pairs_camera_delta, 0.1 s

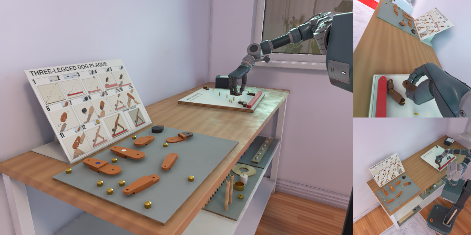R 308 -126 1328, -1 95 30, -87 14 -47, 17, tips 15 29 124, 24 61 125, 6 62 125, -10 42 56, -22 42 51. Base. Camera 368, 0 -95 -31

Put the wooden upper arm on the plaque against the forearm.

position x=+11 y=-5 z=+38 rotation rx=+0.2 ry=+7.4 rz=+2.3 grip=-15 thumb thumb_x=+2 thumb_y=+22 thumb_z=-7 index index_x=-2 index_y=-10 index_z=-4 middle middle_x=-1 middle_y=-10 middle_z=-4 ring ring_x=+0 ring_y=+0 ring_z=+0 little little_x=+0 little_y=+0 little_z=+0 | base forward=+0 left=+0 turn_left=+0.0
